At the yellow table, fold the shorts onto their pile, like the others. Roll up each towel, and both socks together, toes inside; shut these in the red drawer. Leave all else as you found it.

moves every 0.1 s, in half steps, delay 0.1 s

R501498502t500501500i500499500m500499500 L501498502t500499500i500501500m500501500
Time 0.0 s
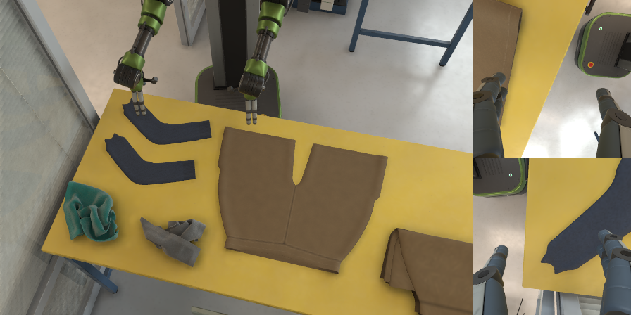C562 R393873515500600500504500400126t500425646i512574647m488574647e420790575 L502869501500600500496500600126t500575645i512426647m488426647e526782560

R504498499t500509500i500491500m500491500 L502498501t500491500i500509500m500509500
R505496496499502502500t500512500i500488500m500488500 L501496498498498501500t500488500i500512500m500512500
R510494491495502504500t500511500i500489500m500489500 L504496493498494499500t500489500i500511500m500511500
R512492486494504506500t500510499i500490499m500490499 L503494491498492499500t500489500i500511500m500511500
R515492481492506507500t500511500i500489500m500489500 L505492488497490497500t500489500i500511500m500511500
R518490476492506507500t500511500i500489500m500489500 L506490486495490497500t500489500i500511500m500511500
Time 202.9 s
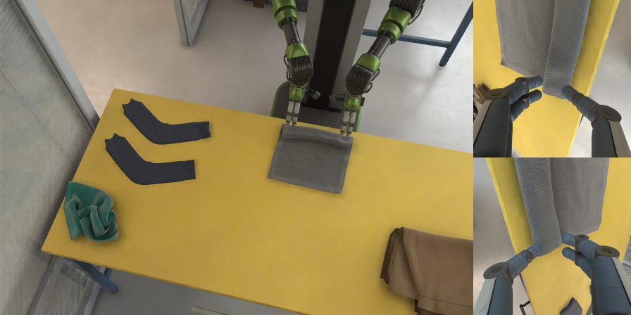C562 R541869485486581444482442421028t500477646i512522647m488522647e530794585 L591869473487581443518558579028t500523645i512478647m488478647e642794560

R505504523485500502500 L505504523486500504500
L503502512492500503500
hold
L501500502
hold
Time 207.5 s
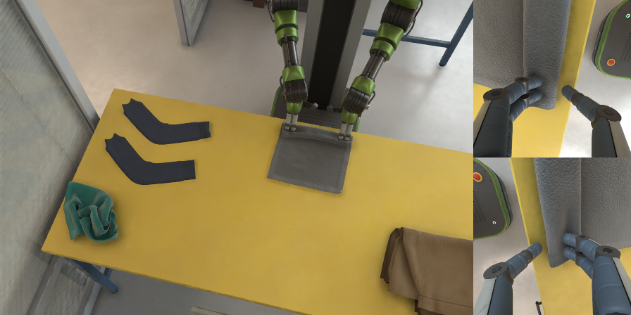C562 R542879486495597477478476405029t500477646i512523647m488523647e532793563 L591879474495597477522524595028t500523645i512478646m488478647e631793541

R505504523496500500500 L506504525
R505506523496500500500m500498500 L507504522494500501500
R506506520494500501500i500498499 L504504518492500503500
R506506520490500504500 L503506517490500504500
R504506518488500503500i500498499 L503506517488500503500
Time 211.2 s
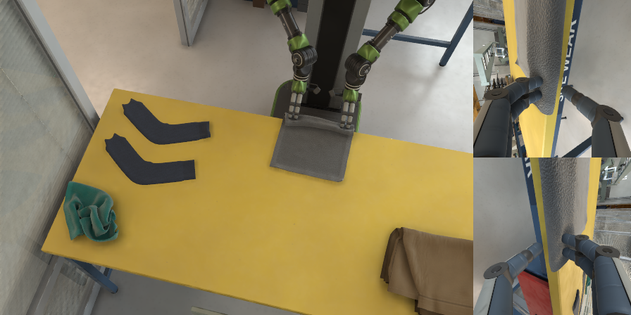C562 R544884498480550416489413451027t500477646i512522647m488522646e520792599 L594884486481550416512587549027t500523645i512478646m488478646e657791570

R498496497t500506500m500495500 L500494496501500502500t500495500m500505500
R498494497t500506500i500494500m500494500 L500494496t500495500i500505500m500506500
R498494497t500506500i500494500m500494500 L499494494t500495500i500505500m500506500
R499494494t500506500i500494500m500494500 L499492494t500495500i500506500m500506500
R499494494499500498500t500506499i500492499m500493499 L497492495498500501500t500495500i500506500m500507500
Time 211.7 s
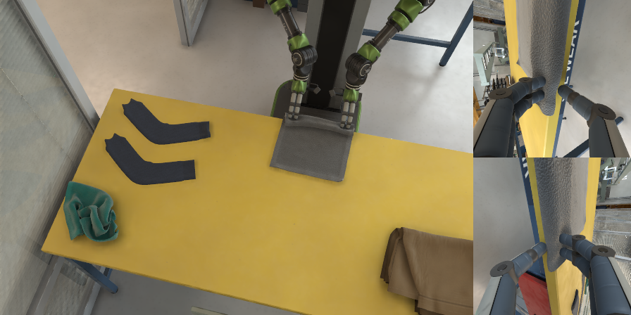C562 R544883497480550416489414451016t500485646i512518648m488517647e520792599 L594883486480550416511586549017t500516646i512483647m488483647e657791571

R499494494t500507499i500491498m500492499 L498492497t500495500i500506500m500507499
R498496497t500507499i500491498m500492499 Lt500494500i500507499m500507499
Rt500501500i500496499m500492499 Lt500494499i500507499m500508499
Ri500496498m500494498 Lt500497499i500508499
Rt500508496i500490496m500491496 Lt500498499i500508499m500503499
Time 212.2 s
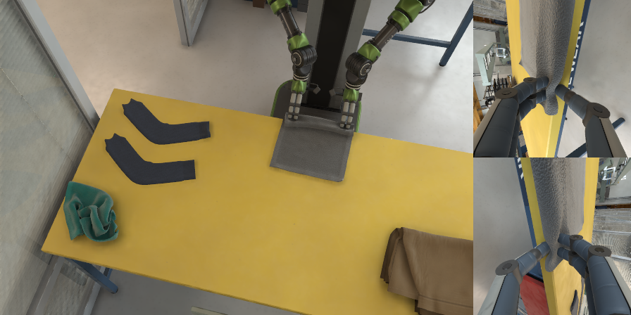C562 R544882497481550416488413452009t500488646i512516649m488513648e521792600 L594882485480549415511587548007t500512647i512488648m488488648e657791571

Rt500515493i500486494m500487494 Lt500493497i500506497m500506497
Rt500519491i500483493m500484493 Lt500486494i500510495m500511495
Lt500480491i500514493m500515494
Lt500480491i500515493m500515494
hold
hold
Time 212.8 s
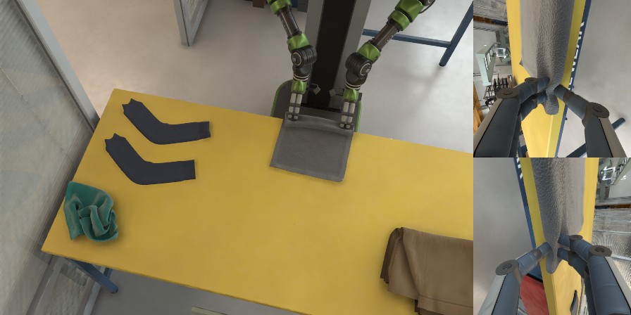C562 R544882496481550415488413452004t500492645i512515648m488512648e521792600 L594881485480549415511587548004t500510646i512489648m488490647e657791571

L502504499
Re503492493 Le492492495
R498504501e506482487 Le487482491
Re509472480 Le485472488
Re511468476 L501502502e482468486
R501502502e511470479 Le482470486
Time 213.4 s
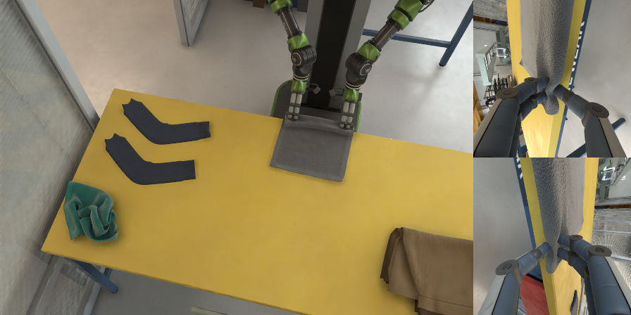C562 R544882496481549415488413452004t500492645i512515648m488512648e522788597 L594881485480549415511587548004t500510646i512489648m488490647e655788570

R499500503e508476483 L501502502
hold
hold
hold
hold
hold
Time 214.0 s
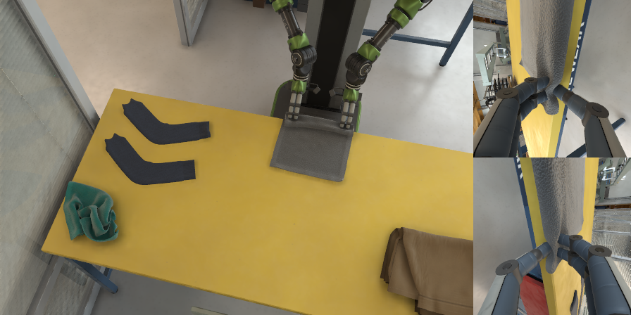C562 R544882496481550415488413452004t500492645i512515648m488512648e523785595 L594882485480549415511587548004t500510646i512489648m488490647e653785568

R501502506 L504502507
R502502515503500501500 L504500514502500499500
R506500525504500500500 L509500525503500498500
R507498533504500500500 L510500531506500499500
R508496535508500497500 L512498535508500497500
R507494531511500498500 L508496532512502497500
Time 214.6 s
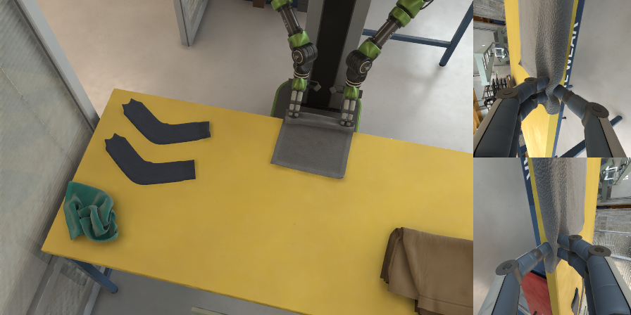C562 R545882500481551416488414450004t500492645i512514647m488512648e521785597 L595881489481551416511586550003t500510646i512489647m488490647e655784569

R506490520515500498500 L507492522514502496500
R502486511517500497500 L505488511517500494500
R500482504523500495500 L502482503522500493500
R498478501529500494500 L502478499528500492500
R498474497532502492500 L500474496532500492500
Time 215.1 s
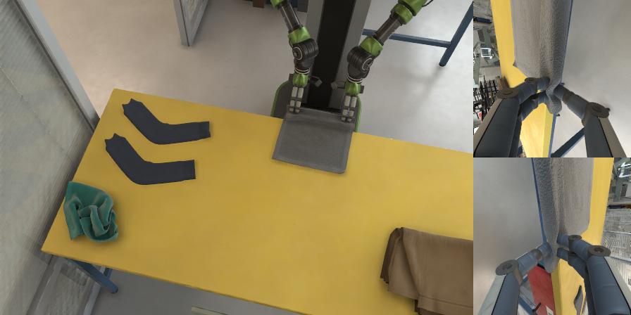C562 R546880504482562423486421440004t500492645i512513647m488512648e520784600 L596880492482561423514579560003t500510646i512489647m488491647e657783571

R499472494534502490500 L499472494535500492500
R497470488534500490500 L495472489537500491500
R496470482535500492500 L494470483537500491500
R494470475537500491500 L494470475536500489500
R493472469537500491500 L493470469534500490500
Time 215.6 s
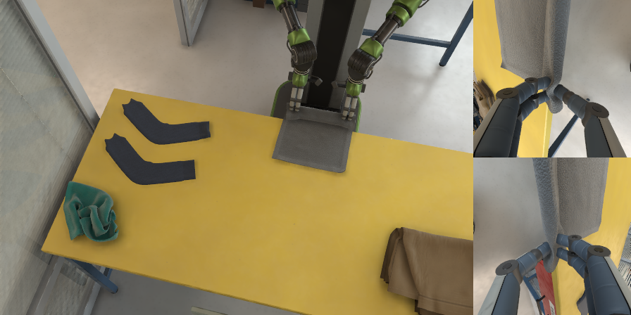C562 R545874502486581443482442421004t500491645i512513647m488512647e526785595 L595874490486581443519558579002t500510646i512490647m488492647e650785569

R492476468537500491500 L493476467534500490500t500482491
R490482466535500492500 L493482467537498491500
R492490468535500492500 L492490468537498491500
R492496468534500490500 L492496468536500489500
R490502466535500492500 L490502466534500490500
